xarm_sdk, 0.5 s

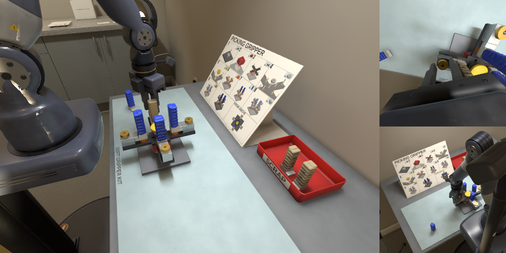R 334 85 128, 1 1 -100, 53 -85 0, 34. Base. Camera 293 -478 466, 23 76 -61, 95 -31 -3
arm.set_servo_cartesian([334.4, 85.5, 128.0, -180.0, -0.5, 31.8])
arm.set_gripper_position(260)
base.move(0.0, 0.0, 0.0)

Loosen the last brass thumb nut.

arm.set_servo_cartesian([334.3, 85.4, 128.0, -179.9, -0.3, 32.9])
arm.set_gripper_position(0)
